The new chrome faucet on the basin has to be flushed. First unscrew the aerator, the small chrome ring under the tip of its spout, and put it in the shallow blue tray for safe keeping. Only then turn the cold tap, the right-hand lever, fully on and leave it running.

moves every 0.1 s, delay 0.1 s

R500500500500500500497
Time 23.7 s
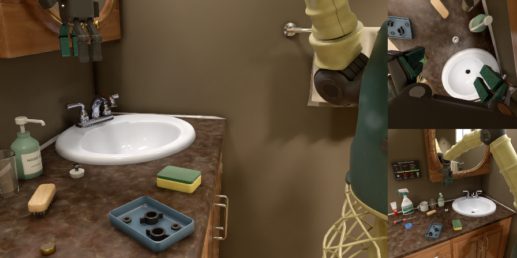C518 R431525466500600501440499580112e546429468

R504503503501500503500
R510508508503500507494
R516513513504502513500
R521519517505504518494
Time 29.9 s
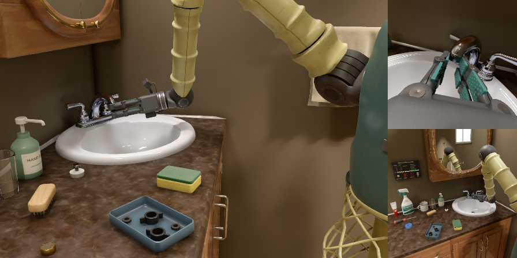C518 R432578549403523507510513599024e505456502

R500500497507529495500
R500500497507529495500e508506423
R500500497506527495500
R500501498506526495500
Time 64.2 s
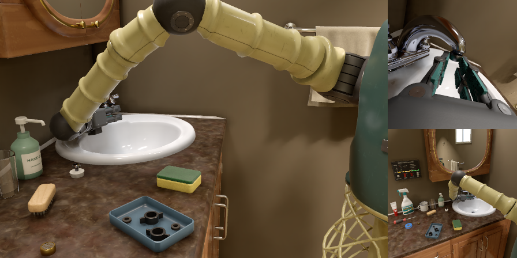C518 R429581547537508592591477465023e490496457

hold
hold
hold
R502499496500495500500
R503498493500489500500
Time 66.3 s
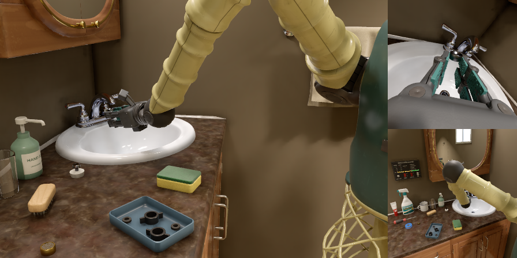C518 R437576521425529559556481580023e527464430

R506495479491475498500e499446572
R506495479492475497500e499453575
R506494479493475497500e501462568
R508493475491478496500e509466560
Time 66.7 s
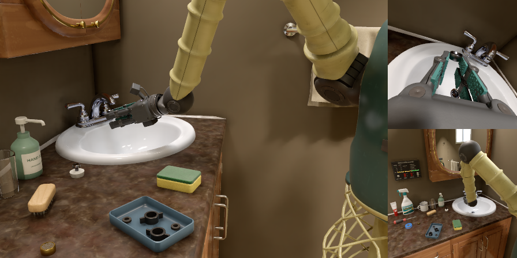C518 R439575513412537531528488595023e528445458

R511492469489481493500e519465558
R515490462488490488500
R518488457488501483500
R519487453489508480500
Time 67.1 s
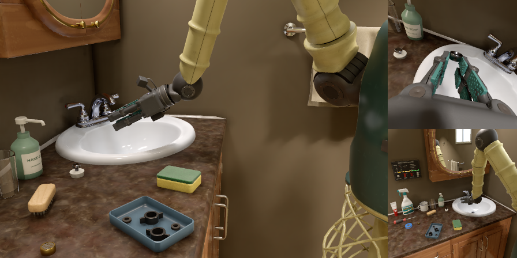C518 R445572500415552506509503600023e541431472

R519487452490510480500
R517491454490510480500
R516495455489510480500
R514499454489511480500
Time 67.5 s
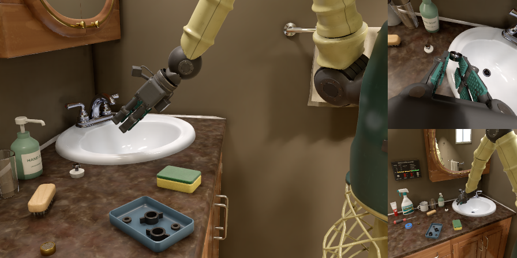C518 R454568478437577508529514595023e559425465

R513502452489511479500
R512505450489510479500
R512506451489510480500
R512506453488510480500e489506494
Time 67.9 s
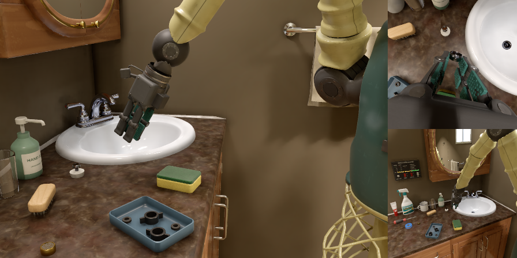C518 R459570460460592504546516587023e561426459

R512505452488510480500e485507497
R512505452489510480500e480508500
R512506451489510480500
R511506451488511480500
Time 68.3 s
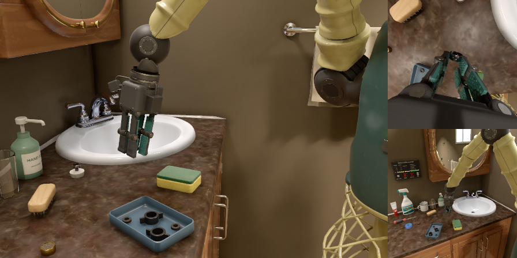C518 R465573440488599493563513576023e554430456

R512507451488511480500
R511509455489510482500
R509512460490508485500
R507512468492506489500
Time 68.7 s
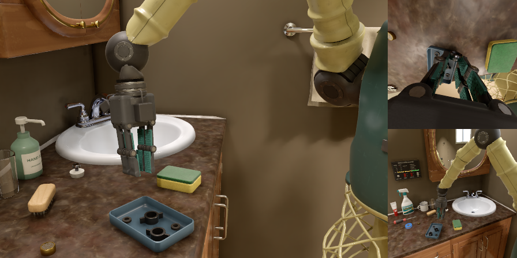C518 R470577421513597479577504564023e542435457

R504511476494504492500
R502507485496503495500
hold
hold
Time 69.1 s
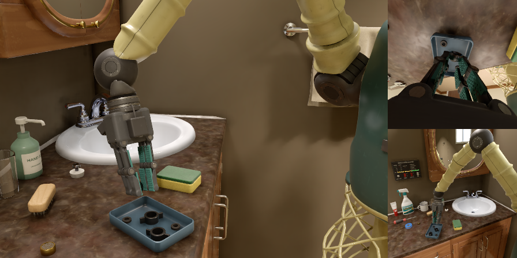C518 R472581413522593472580499559023e537438458

hold
hold
R500501499
R500504499
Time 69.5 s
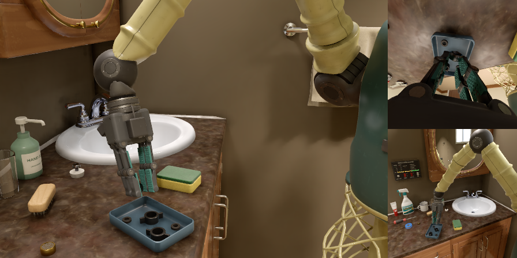C518 R472581413522593471581500559023e536438458

R499505499500501500500
R499506500
R500505500
R500505500500501501500
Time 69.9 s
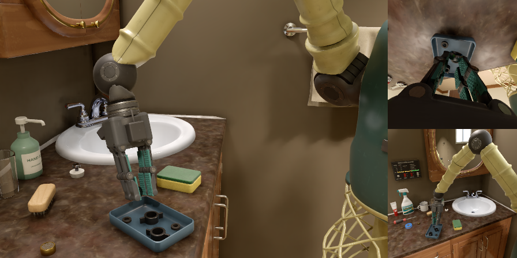C518 R472583413521593471581500559023e535440458

R500505500
R500505500
R500505500
R500505500
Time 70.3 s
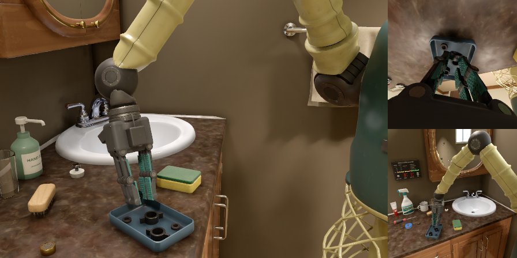C518 R472586413520594471582500558023e534441458

R501505500
R501505500
R500505500
R500505500
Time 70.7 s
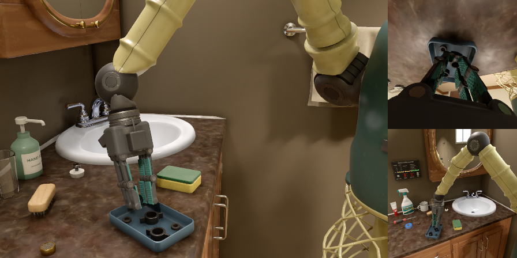C518 R472588413520593471581500558023e532442457

R500505500
R500505500
R500505500
R501505500
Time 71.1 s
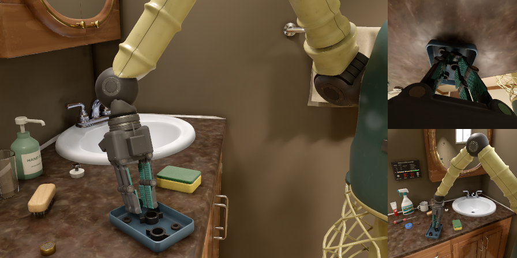C518 R472590413520594471581500558023e531443457

R501505500
R500505500
R500505500
R500500500
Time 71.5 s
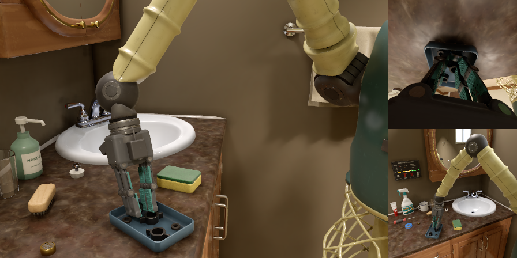C518 R472592413521593471582500558023e530444457

hold
hold
hold
hold
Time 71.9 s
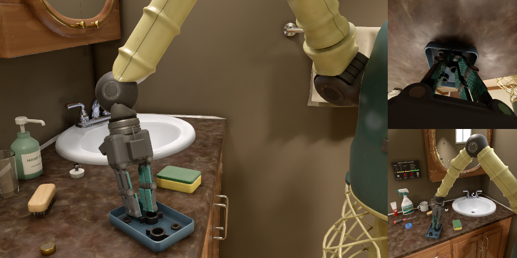C518 R472592413520593471582500558023e530443457

hold
R501500499500500500510
R501500499500500500508
hold
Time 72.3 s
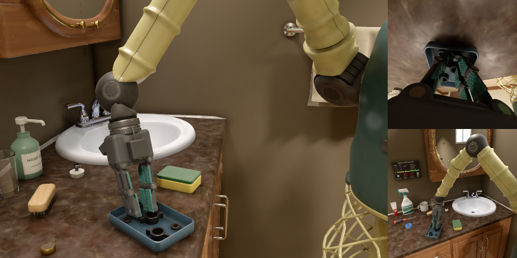C518 R472592413521593471582500558032e530443457

R500500500
hold
hold
hold
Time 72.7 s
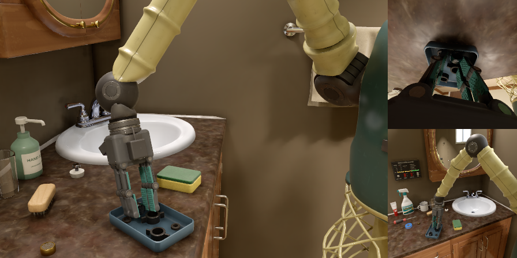C518 R472592413521593471582500558032e530443457

hold
hold
R501501501
hold
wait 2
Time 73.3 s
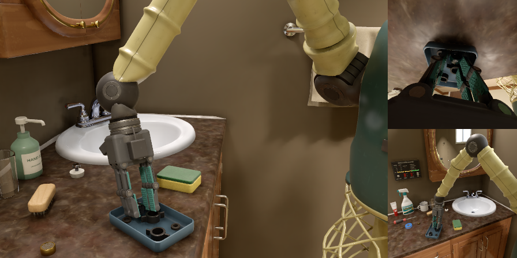C518 R472592413521593471582500558031e530443457

R500494499
R500487500
R500477501
R500470506501500501495
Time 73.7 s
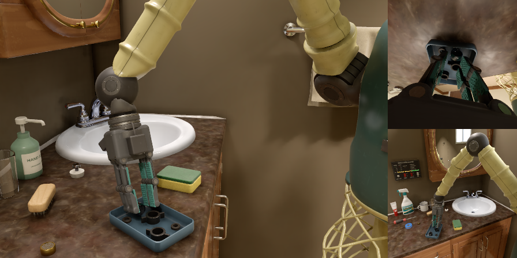C518 R472585413520594471582500558032e533441458

R499465524503499505500
R499465542505498508492
R498472555507498510500
R497482561508499511497
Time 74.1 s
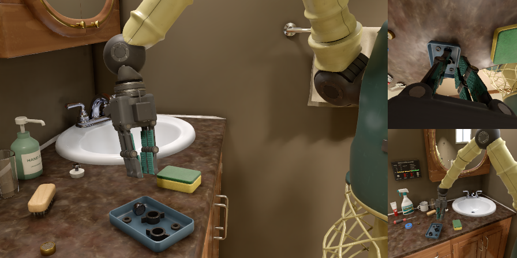C518 R471573429511597477580505560023e547431463

R496489564509499512500
R496492564509498512497
R497492565509498512500
R497492566510498512497
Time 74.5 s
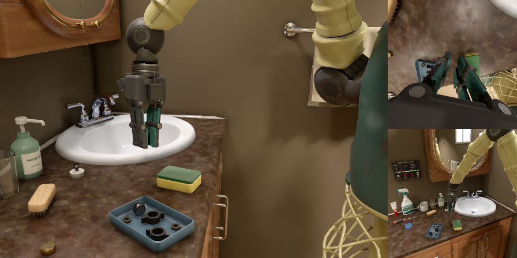C518 R470568457494599489577512562017e557424470

R497492566510499512500
R496492565509499512497
R496492564509498512500
R496492566510498512500
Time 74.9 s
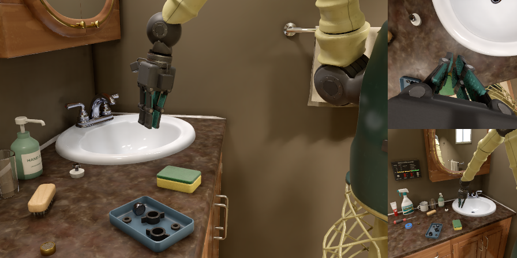C518 R469565485477597501573517566010e563420476

R497492565510499512500
R497492564509499512497
R496492565509499512500
R496492566510498512495
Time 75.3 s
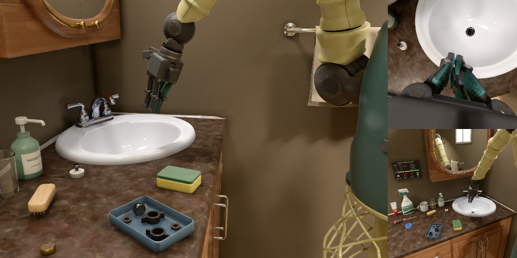C518 R467561513461591511569521570005e566417487

R496491565510498512500
R494491564509499512500
R483494560508499511500
R471497557507499509500
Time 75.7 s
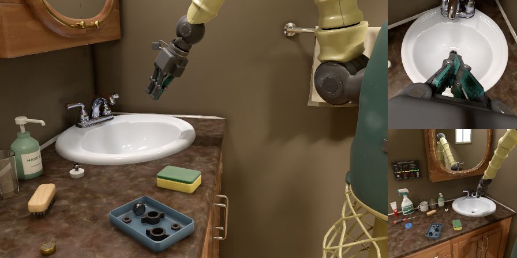C518 R464557540446581520563523574000e566416504

R462500552506500507500
R457500551506500507500
R456500550505500507500
R456500549505500507500
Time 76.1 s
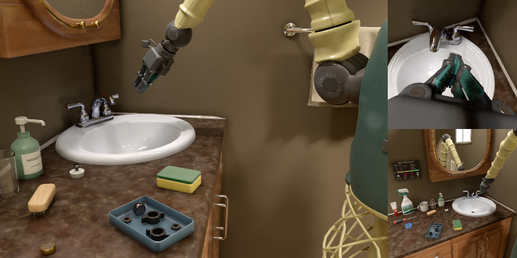C518 R447558562438574525560524576000e554422519

R455500549505499507500
R456501548505499507500
R456506546504500506500
R456514540504500505500
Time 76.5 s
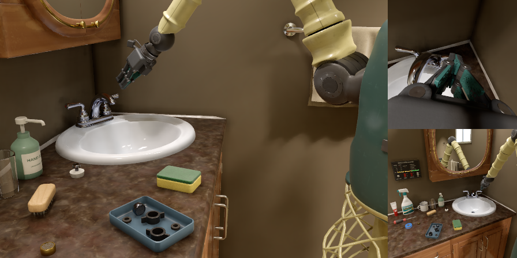C518 R428559583432567529557524578000e542431535

R461522528
R469526517501500502500
R478522510
R485515506
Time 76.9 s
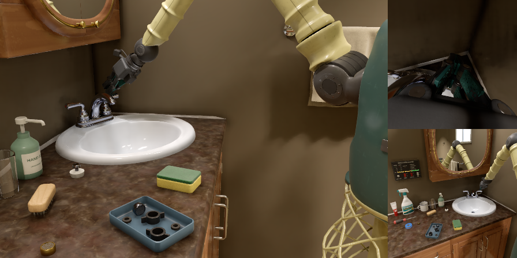C518 R414569592430565530556524579000e530442544

R492507502
hold
R502497498
hold
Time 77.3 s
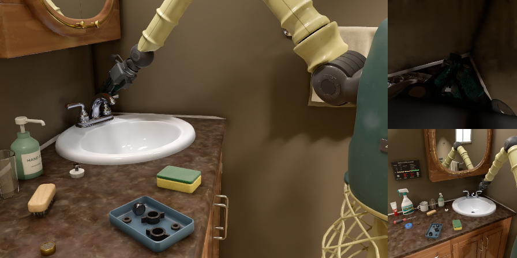C518 R412571593430565530556524579000e528443544

hold
hold
hold
R500501500
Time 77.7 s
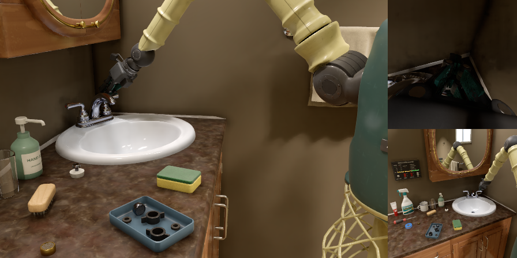C518 R413570592430564530556524579000e528444544

hold
hold
hold
hold
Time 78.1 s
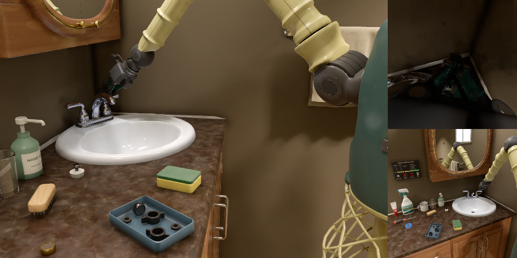C518 R412571593430565530556524579000e527444544

R507497495
R512497491
R517498491
R519499493
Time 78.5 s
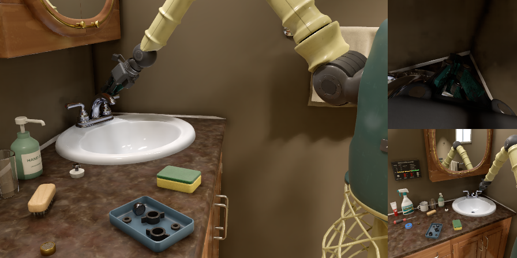C518 R416571590430564530556524579000e530442543

R521500491
R519501489
R516502486
R514502483
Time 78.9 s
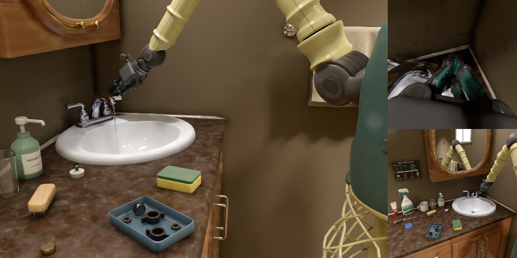C518 R424571586430564530556524579000e533438541

R510500481
R507499483
R504499490
hold
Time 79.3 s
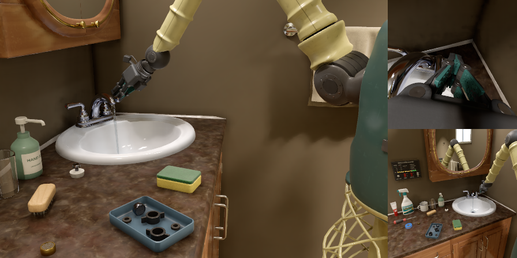C518 R427571579430564530556524579000e534436536

hold
hold
hold
R500499500
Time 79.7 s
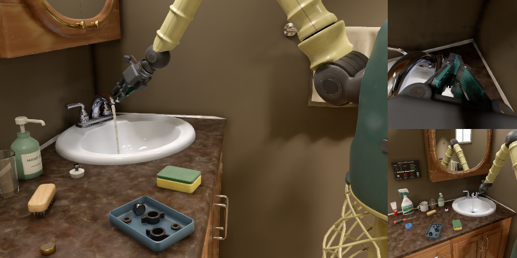C518 R427571580430565530556524579000e534436536

hold
hold
hold
R500499500
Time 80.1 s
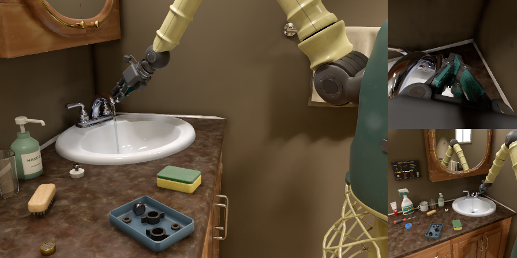C518 R427571580430565530556524579000e534436536

hold
R500499498
R501499496
R501499494
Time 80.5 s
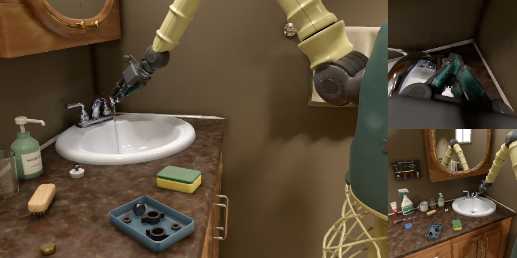C518 R427571579430565530556524579000e534436535

R501499493
R501499493
R501500494
R500500494
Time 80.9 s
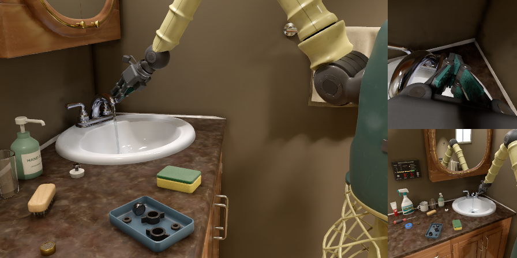C518 R427571577430564530556524579000e533436533

R500500493
R501499500
R501499501
R500499500
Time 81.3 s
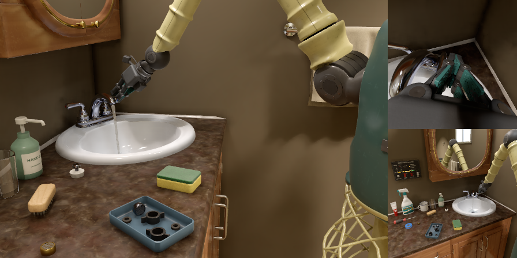C518 R427571577430565530556524579000e533436533

R500499499
hold
hold
hold
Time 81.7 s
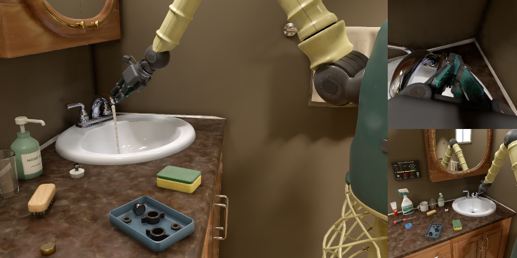C518 R427571577430565530556524579000e533436533

hold
R505497501
R512493503
R522483501
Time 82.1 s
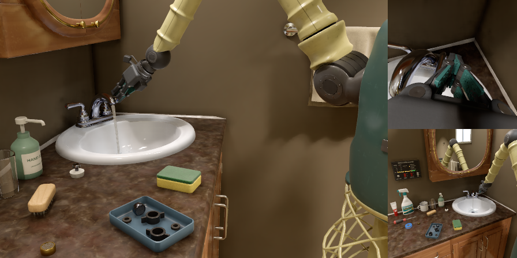C518 R429570577430565530556524579000e535435534

R530474497500500500535
R535467492
R537464488500500500540e542474476
R536465488500500500540e537476462
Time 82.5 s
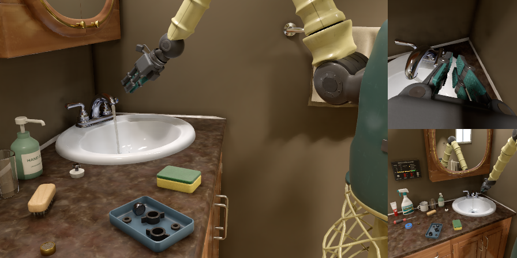C518 R445555574429564530556525579049e552424529

R532469488500500500540e531480457
R524477491501500499540e523486465
R517485494500500499540e516492475
R509493497500501499524e508496486
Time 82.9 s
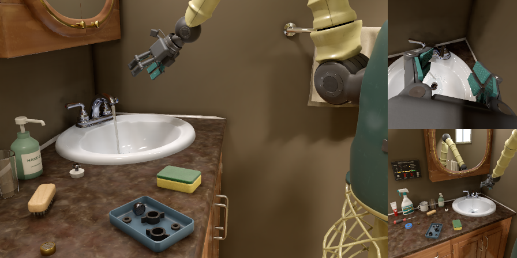C518 R454546570430564530556524579105e563418514

Re503499495
R499499499500500500500
hold
hold
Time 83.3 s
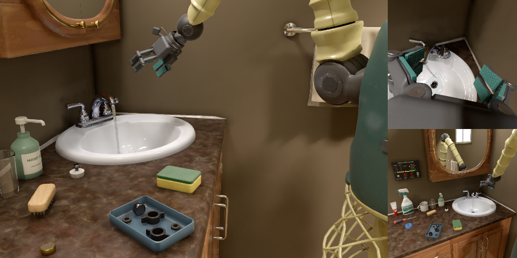C518 R455546570430565530556524579112e564417513

hold
hold
hold
hold
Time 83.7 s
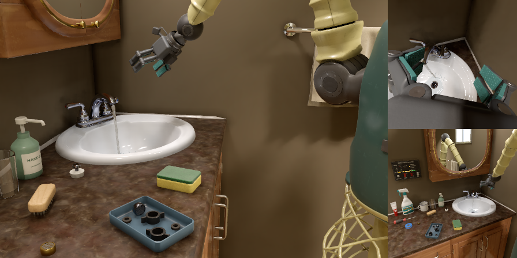C518 R455546570430565530556524579112e564417513

hold
hold
hold
hold
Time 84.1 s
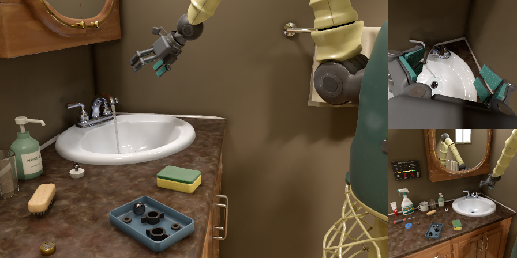C518 R455546570430565530556524579112e564417513

hold
hold
hold
hold
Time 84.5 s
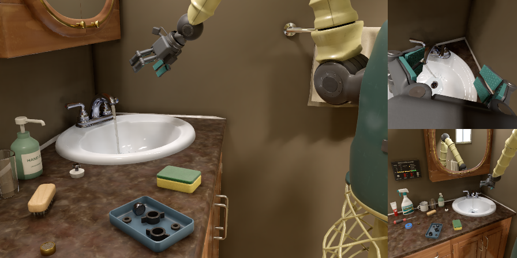C518 R455546570430565530556524579112e564417513

hold
hold
hold
hold
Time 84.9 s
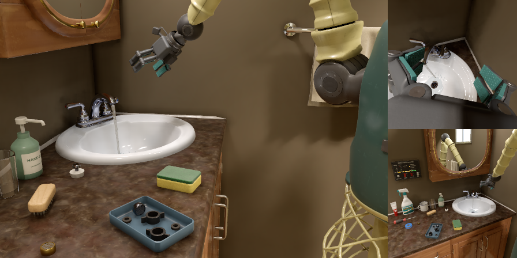C518 R455546570430565530556524579112e564417513

hold
hold
hold
hold
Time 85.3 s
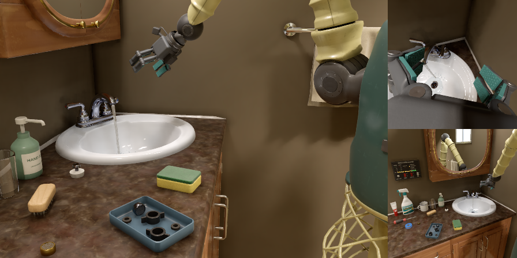C518 R455546570430565530556524579112e564417513

hold
hold
hold
hold
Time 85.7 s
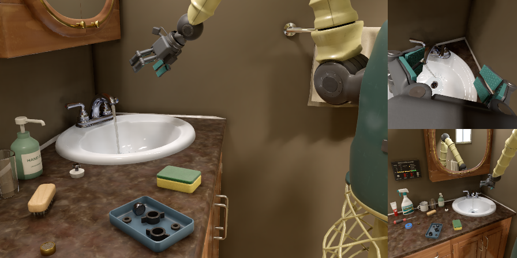C518 R455546570430565530556524579112e564417513

hold
hold
hold
hold
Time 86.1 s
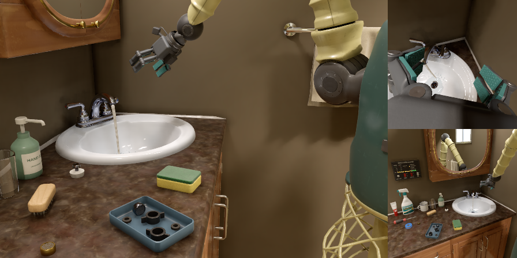C518 R455546570430565530556524579112e564417513

hold
hold
hold
hold
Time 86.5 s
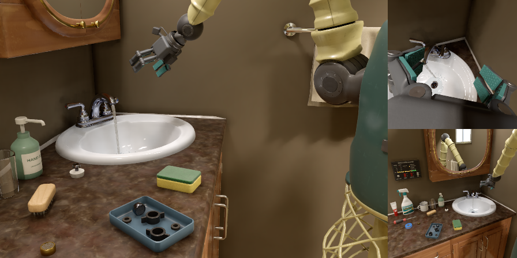C518 R455546570430565530556524579112e564417513

hold
hold
hold
hold
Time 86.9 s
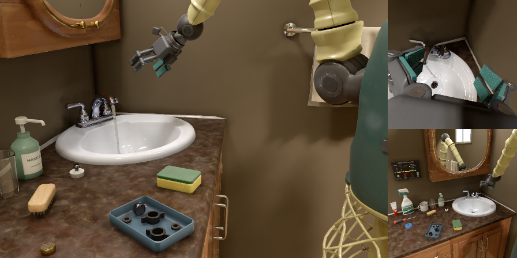C518 R455546570430565530556524579112e564417513

hold
hold
hold
hold
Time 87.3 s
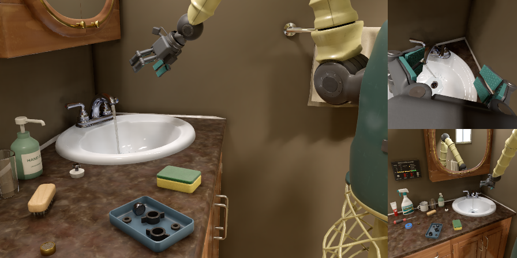C518 R455546570430565530556524579112e564417513

hold
hold
hold
hold
